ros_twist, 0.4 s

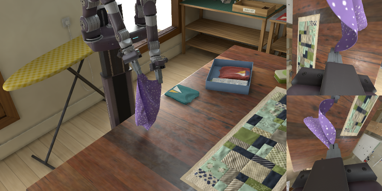R 504 -84 425, 51 12 -85, 59 67 44, 2. L 488 53 307, 56 -18 -81, -82 -23 -52, 2. Base. Camera 1781 -642 1214, -76 34 -56, 46 89 -9

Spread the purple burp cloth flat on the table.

right_twist: {linear: {x: -0.027, y: -0.008, z: -0.015}, angular: {x: 0.12, y: 0.36, z: -0.42}}
right_gripper: {position: 0.000}
left_twist: {linear: {x: -0.014, y: 0.045, z: 0.057}, angular: {x: 0.22, y: 0.35, z: -0.14}}
left_gripper: {position: 0.001}
cmd_vel: {linear: {x: 0.000, y: 0.000}, angular: {z: 0.000}}
